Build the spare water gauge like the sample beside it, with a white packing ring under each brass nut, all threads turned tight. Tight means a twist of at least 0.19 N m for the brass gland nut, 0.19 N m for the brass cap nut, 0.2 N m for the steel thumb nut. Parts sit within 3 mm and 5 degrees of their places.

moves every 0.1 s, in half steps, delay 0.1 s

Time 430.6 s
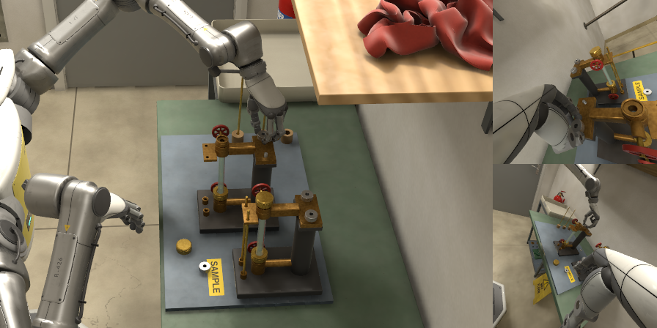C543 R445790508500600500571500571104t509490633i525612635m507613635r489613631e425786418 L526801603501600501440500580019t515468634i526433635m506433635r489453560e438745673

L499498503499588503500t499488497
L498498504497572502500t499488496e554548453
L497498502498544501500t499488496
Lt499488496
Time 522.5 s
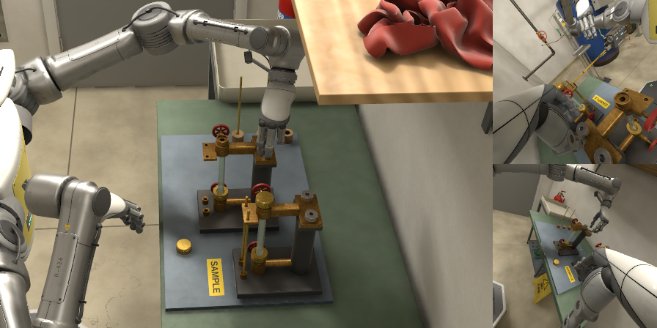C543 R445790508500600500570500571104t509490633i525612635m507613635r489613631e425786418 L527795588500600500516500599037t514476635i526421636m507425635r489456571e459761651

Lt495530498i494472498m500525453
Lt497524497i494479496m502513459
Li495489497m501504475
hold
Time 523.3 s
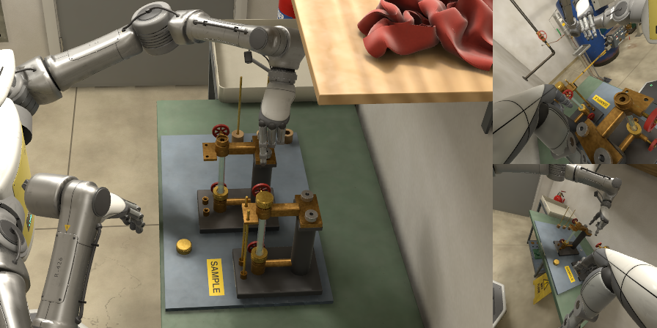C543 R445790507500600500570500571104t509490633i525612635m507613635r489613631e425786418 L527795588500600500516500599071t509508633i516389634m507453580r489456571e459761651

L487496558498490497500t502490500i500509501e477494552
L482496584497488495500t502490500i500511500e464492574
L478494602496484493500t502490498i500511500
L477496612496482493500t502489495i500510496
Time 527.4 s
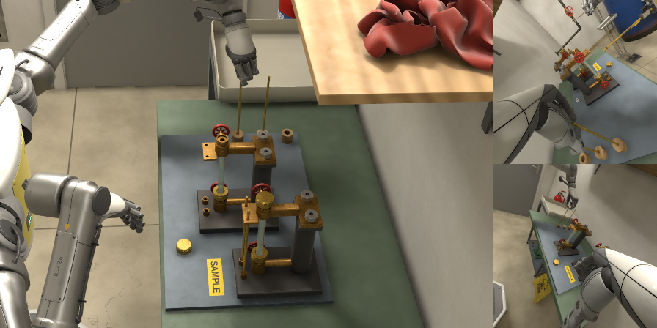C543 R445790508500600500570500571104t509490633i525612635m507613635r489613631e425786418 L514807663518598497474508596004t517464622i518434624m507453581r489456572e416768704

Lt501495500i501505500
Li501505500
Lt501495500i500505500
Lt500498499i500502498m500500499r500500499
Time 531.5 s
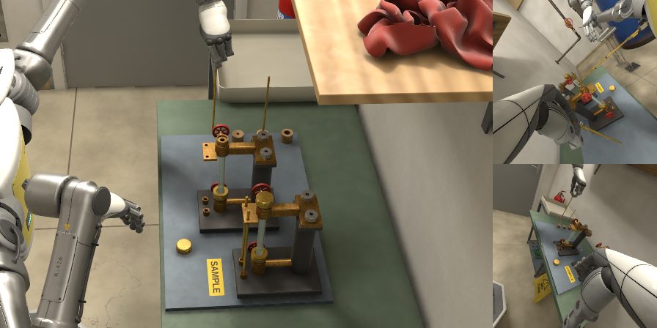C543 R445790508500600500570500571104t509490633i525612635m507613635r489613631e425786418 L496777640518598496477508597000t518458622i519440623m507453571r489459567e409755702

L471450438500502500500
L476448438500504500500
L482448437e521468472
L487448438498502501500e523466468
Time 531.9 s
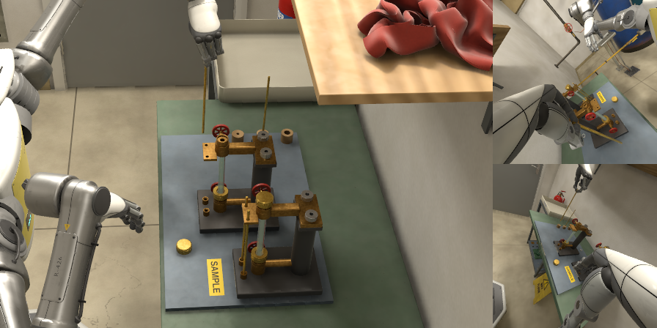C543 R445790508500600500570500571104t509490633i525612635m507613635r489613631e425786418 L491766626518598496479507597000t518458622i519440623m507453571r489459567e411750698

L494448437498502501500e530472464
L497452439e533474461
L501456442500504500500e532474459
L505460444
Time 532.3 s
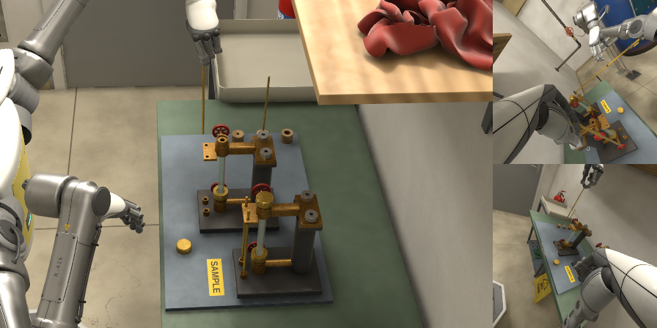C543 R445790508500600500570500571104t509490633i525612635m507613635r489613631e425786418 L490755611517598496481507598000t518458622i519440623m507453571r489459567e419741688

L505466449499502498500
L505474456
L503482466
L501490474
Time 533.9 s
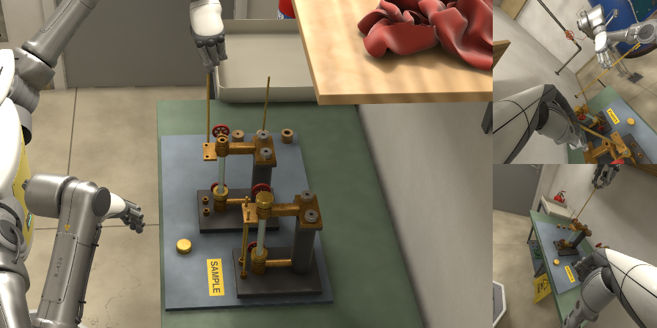C543 R445790508500600500570500571104t509490633i525612635m507613635r489613631e425786418 L493749597518598495483508598000t518458622i519440623m507453571r489459567e426737679

L496498505
hold
L495498503
hold
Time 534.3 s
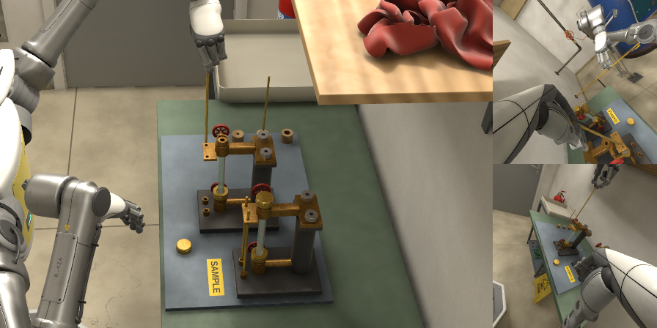C543 R445790508500600500570500571104t509490633i525612635m507613635r489613631e425786418 L493749597518598495483508598000t518458622i519440623m507453571r489459567e426738680

hold
L498500504
L498504504
L496506505e497498502
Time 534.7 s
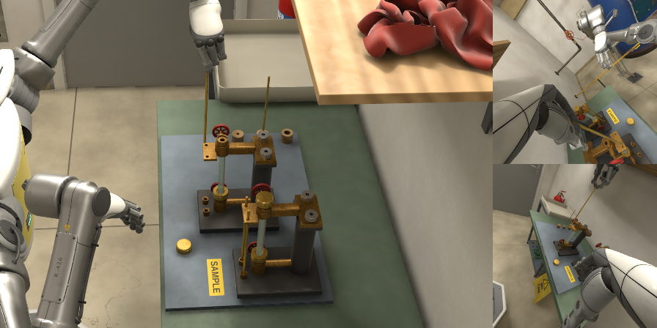C543 R445790508500600500570500571104t509490633i525612635m507613635r489613631e425786418 L493750597518598495483508598000t518458622i519440623m507453571r489459567e426738680

L496506505
L496506505
L497506502
L497502502
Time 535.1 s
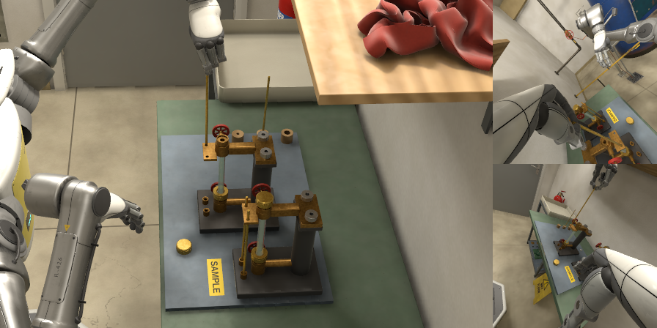C543 R445790508500600500570500571104t509490633i525612635m507613635r489613631e425786418 L493751598518598495483508598000t518458622i519440623m507453571r489459567e425738681

hold
hold
hold
hold
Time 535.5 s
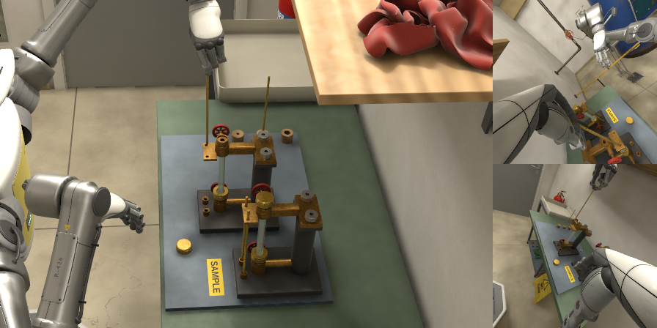C543 R445790508500600500570500571104t509490633i525612635m507613635r489613631e425786418 L493752598518598495483508598000t518458622i519440623m507453571r489459567e425738681

hold
hold
hold
hold
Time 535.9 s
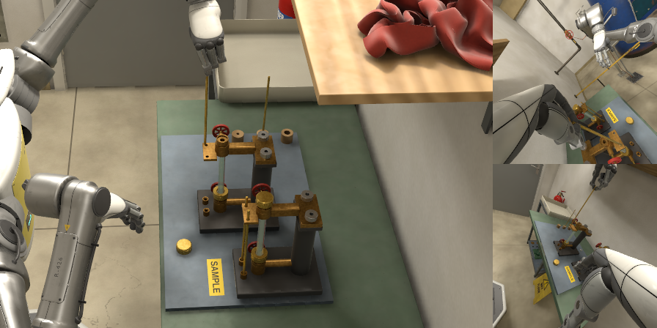C543 R445790508500600500570500571104t509490633i525612635m507613635r489613631e425786418 L493752598518598495483508598000t518458622i519440623m507453571r489459567e425738681

hold
hold
hold
hold
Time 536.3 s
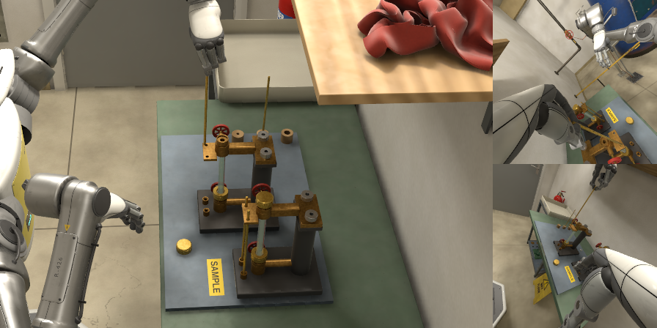C543 R445790508500600500570500571104t509490633i525612635m507613635r489613631e425786418 L493752598518598495483508598000t518458622i519440623m507453571r489459567e425738681

hold
hold
hold
hold
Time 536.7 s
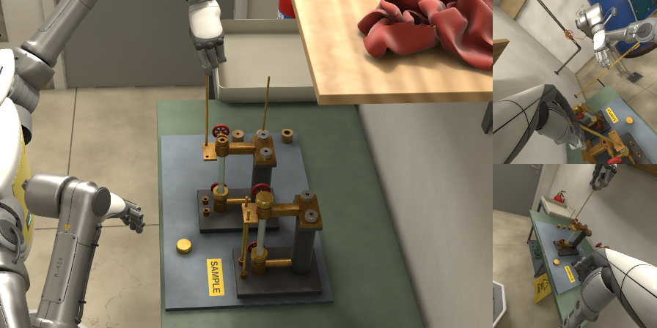C543 R445790508500600500570500571104t509490633i525612635m507613635r489613631e425786418 L493752598518598495483508598000t518458622i519440623m507453571r489459567e425738681

hold
hold
hold
hold
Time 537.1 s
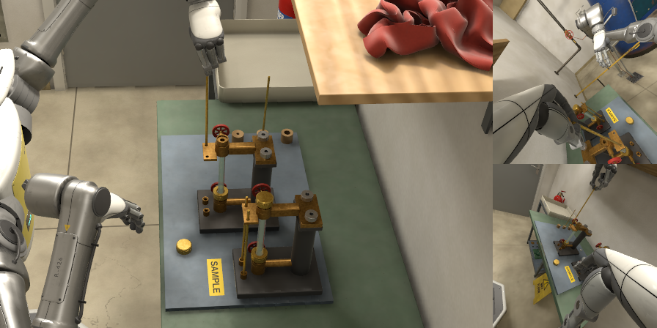C543 R445790508500600500570500571104t509490633i525612635m507613635r489613631e425786418 L493752598518598495483508598000t518458622i519440623m507453571r489459567e425738681

hold
hold
hold
hold
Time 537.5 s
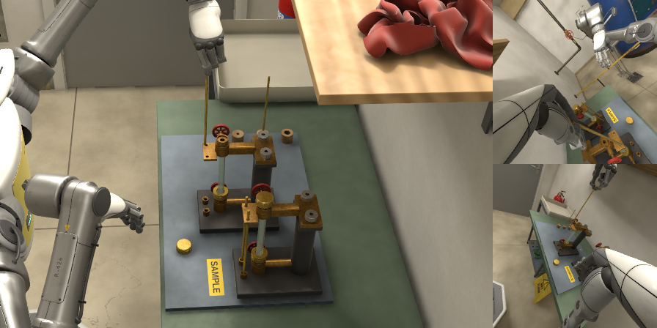C543 R445790508500600500570500571104t509490633i525612635m507613635r489613631e425786418 L493752598518598495483508598000t518458622i519440623m507453571r489459567e425738681

hold
L497500502
L497502502
L499504503
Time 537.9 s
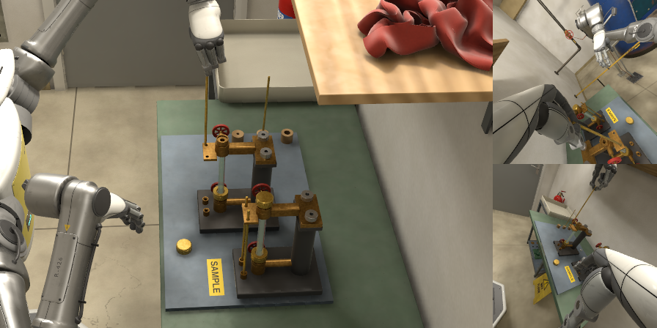C543 R445790508500600500570500571104t509490633i525612635m507613635r489613631e425786418 L492752598518598495483508598000t518458622i519440623m507453571r489459567e425738681

L499504503
L497504502
L497506502
hold
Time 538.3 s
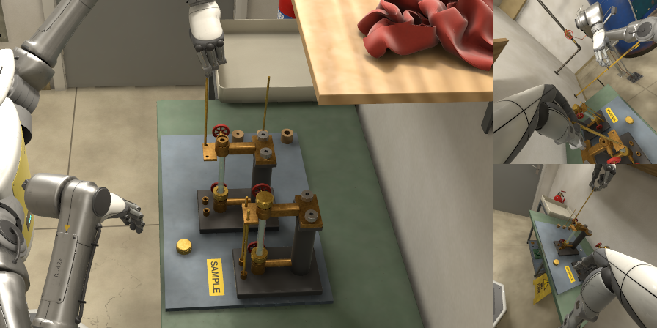C543 R445790508500600500570500571104t509490633i525612635m507613635r489613631e425786418 L492753598518598495483508598000t518458622i519441623m507453571r489459567e425738681

hold
hold
L498498501
L498494501
L497492502
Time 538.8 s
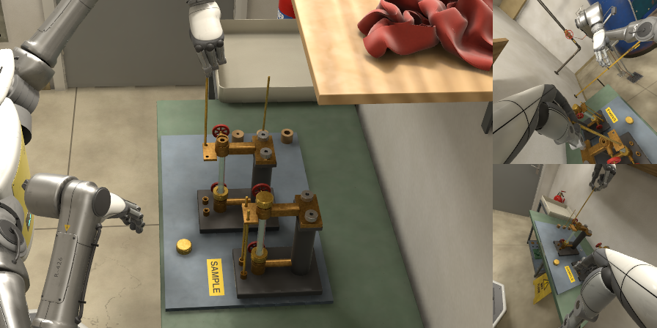C543 R445790508500600500570500571104t509490633i525612635m507613635r489613631e425786418 L493753598518598495483508598000t518458622i519441623m507453571r489459567e425738681

L497488502
L497486502
L497488502
hold
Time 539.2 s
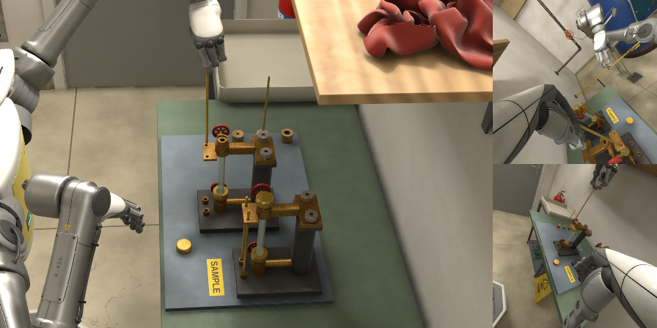C543 R445790508500600500570500571104t509490633i525612635m507613635r489613631e425786418 L493751598518598495483508598000t518458622i519441623m507453571r489459567e425738681

hold
hold
L497502502
L498504501
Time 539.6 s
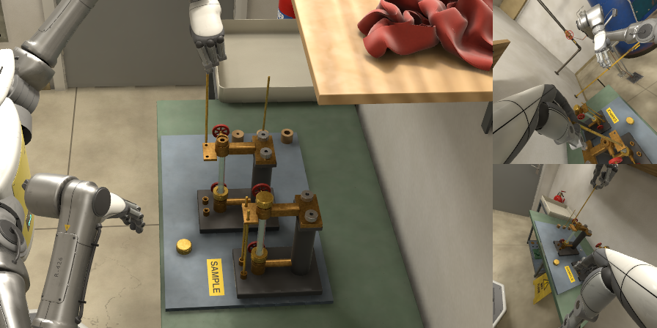C543 R445790508500600500570500571104t509490633i525612635m507613635r489613631e425786418 L493750598518598495483508598000t518458622i519441623m507453571r489459567e425738680

L499504503
L499504503
hold
L497500502
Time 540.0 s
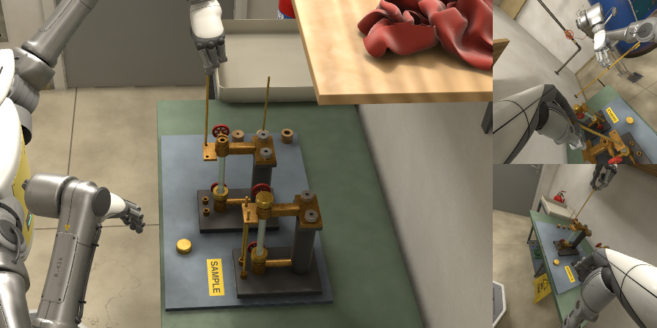C543 R445790508500600500570500571104t509490633i525612635m507613635r489613631e425786418 L493752598518598495483508598000t518458622i519441623m507453571r489459567e425738681

hold
hold
hold
hold
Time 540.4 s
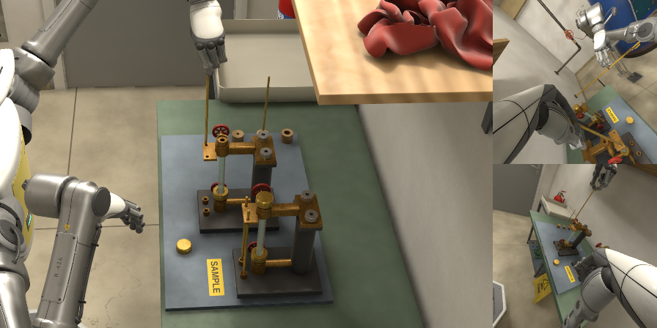C543 R445790508500600500570500571104t509490633i525612635m507613635r489613631e425786418 L493752598518598495483508598000t518458622i519441623m507453571r489459567e425738681

hold
hold
hold
hold
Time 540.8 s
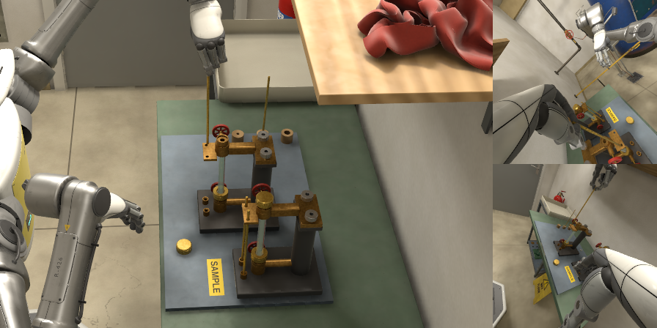C543 R445790508500600500570500571104t509490633i525612635m507613635r489613631e425786418 L493752598518598495483508598000t518458622i519441623m507453571r489459567e425738681

hold
hold
hold
hold
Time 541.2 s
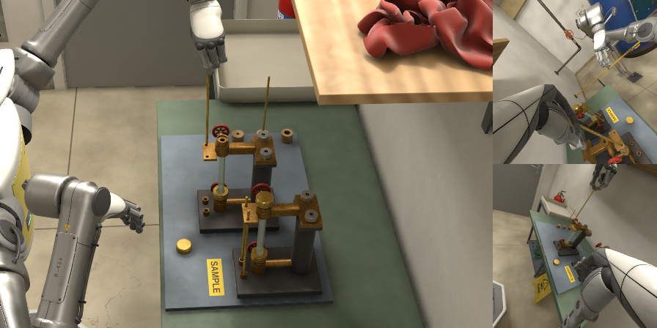C543 R445790508500600500570500571104t509490633i525612635m507613635r489613631e425786418 L493752598518598495483508598000t518458622i519441623m507453571r489459567e425738681

hold
hold
hold
hold
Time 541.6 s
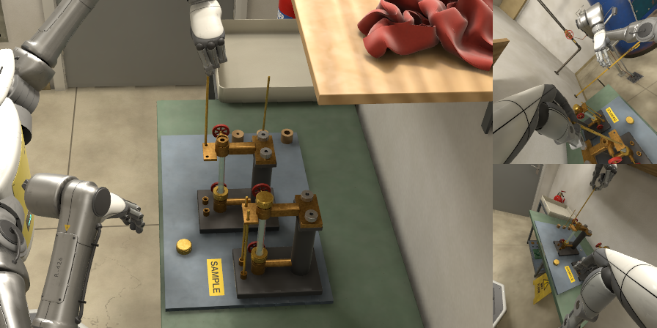C543 R445790508500600500570500571104t509490633i525612635m507613635r489613631e425786418 L493752598518598495483508598000t518458622i519441623m507453571r489459567e425738681

hold
hold
hold
hold
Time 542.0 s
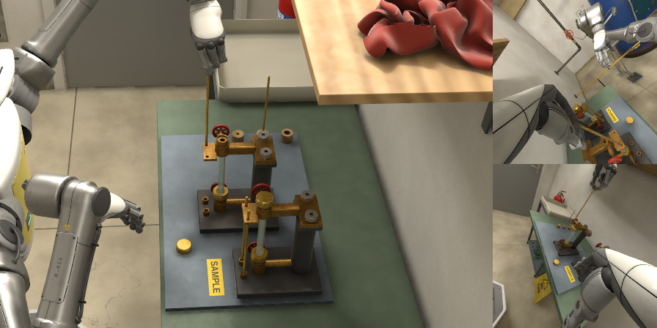C543 R445790508500600500570500571104t509490633i525612635m507613635r489613631e425786418 L493752598518598495483508598000t518458622i519441623m507453571r489459567e425738681

hold
hold
hold
hold
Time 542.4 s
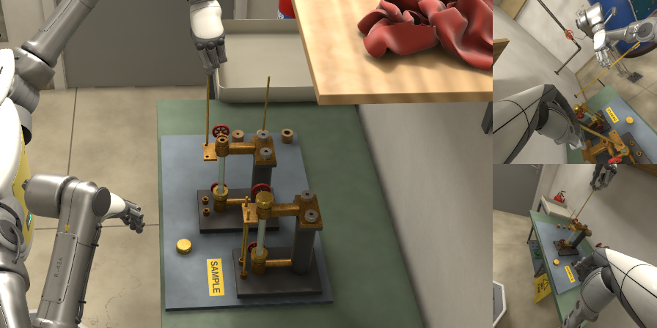C543 R445790508500600500570500571104t509490633i525612635m507613635r489613631e425786418 L493752598518598495483508598000t518458622i519441623m507453571r489459567e425738681

hold
L496500500
hold
L497502502
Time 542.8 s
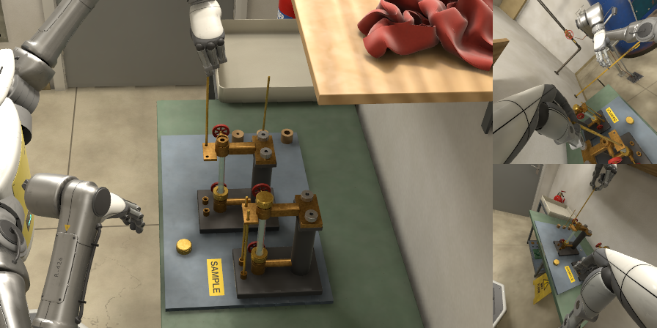C543 R445790508500600500570500571104t509490633i525612635m507613635r489613631e425786418 L493752598518598495483508598000t518458622i519441623m507453571r489459567e425738681

L498502501
L498502501
L497502502
L497504502
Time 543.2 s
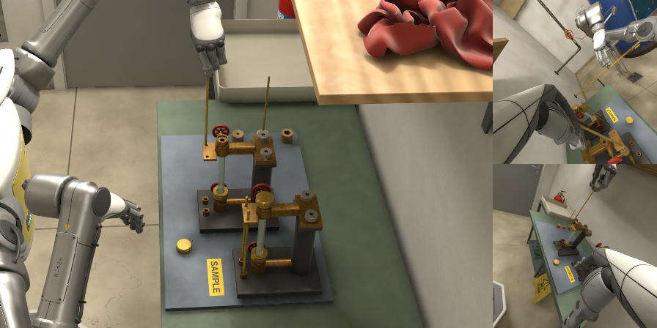C543 R445790508500600500570500571104t509490633i525612635m507613635r489613631e425786418 L493753598518598495483508598000t518458622i519441623m507453571r489459567e425739681

L497506502
hold
hold
hold
L498498501
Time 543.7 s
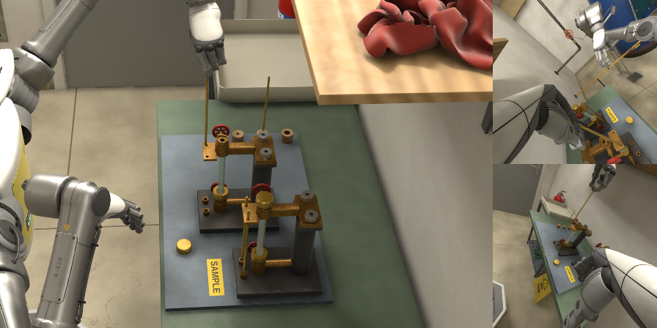C543 R445790508500600500570500571104t509490633i525612635m507613635r489613631e425786418 L493753598518598495483508598000t518458622i519441623m507453571r489459567e425739681

L498494501
L498492501
L497488502
L495486503
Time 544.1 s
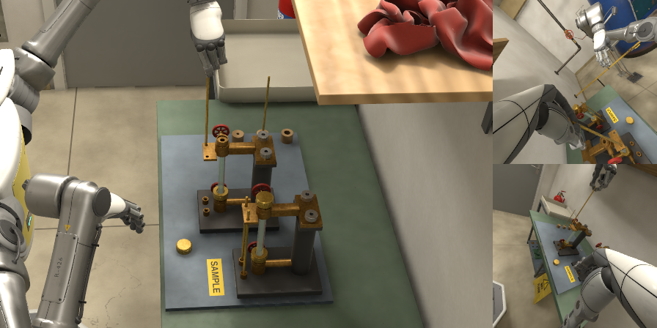C543 R445790508500600500570500571104t509490633i525612635m507613635r489613631e425786418 L493752597518598495483508598000t518458622i519441623m507453571r489459567e426739681

L497488502
hold
hold
hold
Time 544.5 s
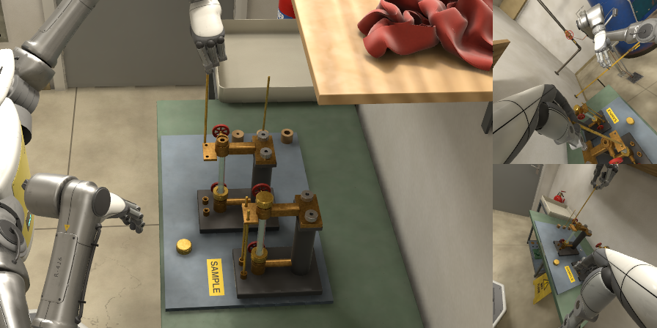C543 R445790508500600500570500571104t509490633i525612635m507613635r489613631e425786418 L493750597518598495483508598000t518458622i519441623m507453571r489459567e426738680

L497502502
L498504501
L498504501e501498497
L498504501
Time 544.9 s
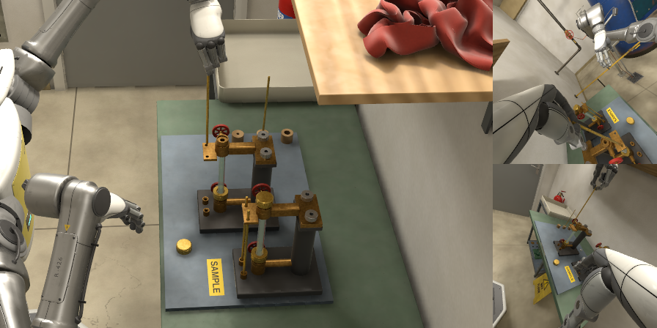C543 R445790508500600500570500571104t509490633i525612635m507613635r489613631e425786418 L493751597518598495483508598000t518458622i519441623m507453571r489459567e426738680

L498502501
hold
hold
hold
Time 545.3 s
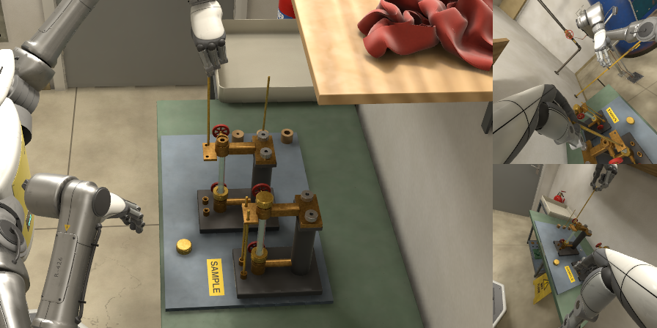C543 R445790508500600500570500571104t509490633i525612635m507613635r489613631e425786418 L493752597518598495483508598000t518458622i519441623m507453571r489459567e425738680

hold
hold
hold
hold
